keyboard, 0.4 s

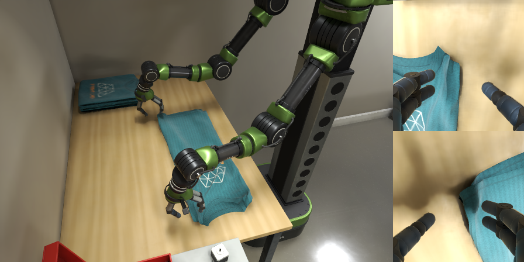R -212 831 1147, 27 96 8, 96 -27 6, 62, tips 0 -40 146, 12 39 147, -12 39 147. L -19 835 567, 27 96 8, -93 28 -23, 62, tips 0 40 145, 12 -39 147, -12 -39 147. Base. Camera 1716, 1 64 77, 100 -1 0

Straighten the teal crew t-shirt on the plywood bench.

R> d4 r28 w1 k1 e1 j3 L> d4 r30 w1 k1 j3
